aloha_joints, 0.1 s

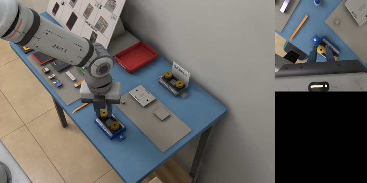R joints 12 13 126 0 41 124, 447 -78 44, 0 0 -100, 70 -71 0, 25. Torso joints 370. Camera 145 -549 792, 44 47 -76, 73 -69 0
[0.201, 0.219, 2.208, 0.004, 0.717, 2.163, 0.22, 0.370]

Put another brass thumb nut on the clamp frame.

[0.201, 0.219, 2.208, 0.005, 0.715, 2.621, 0.17, 0.370]
